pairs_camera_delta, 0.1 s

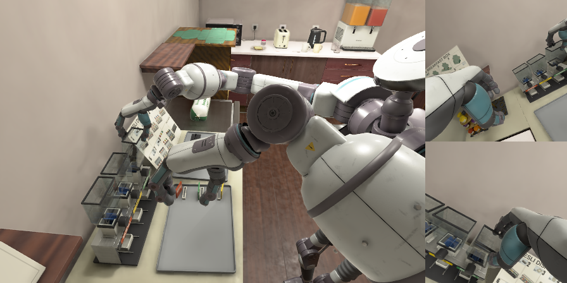R -302 -22 926, -15 84 52, -99 -15 -4, 50, tips 22 23 153, 33 94 154, 9 94 154. L -50 108 485, -17 79 59, 99 16 7, 50, tips 21 -23 153, 34 -93 154, 9 -93 154. Base. Camera 867, 1 -81 -59

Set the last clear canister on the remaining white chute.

R: position x=+0 y=+1 z=+1 rotation rx=-0.1 ry=+0.0 rz=+0.4 grip=-15 thumb thumb_x=+1 thumb_y=+23 thumb_z=-5 index index_x=-1 index_y=-12 index_z=-2 middle middle_x=+0 middle_y=-11 middle_z=-2 | L: position x=+0 y=+0 z=+0 thumb thumb_x=+0 thumb_y=+0 thumb_z=+0
